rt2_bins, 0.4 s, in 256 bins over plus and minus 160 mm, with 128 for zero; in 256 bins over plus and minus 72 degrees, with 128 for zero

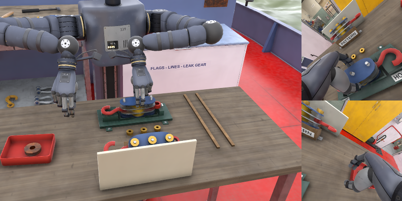R 479 -270 128, 0 0 -100, 94 -35 0, 39, tips 15 20 125, 23 73 126, 6 74 125, -10 40 66, -21 39 59. L 421 -3 81, 2 0 -100, -99 11 -2, 55, tips 15 -10 124, 23 -79 126, 7 -80 125, -10 -43 56, -22 -42 51. Base. Camera 1387 -341 734, -78 32 -54, 35 93 4

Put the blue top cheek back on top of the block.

0 128 128 128 128 128 128 153 128 128 128 128 128 128 128 128 128 128 128 128 128 128 128 127 127 128 128 128 128 149 128 128 128 128 128 128 128 128 128 128 128 128 128 128 128 128 128 128
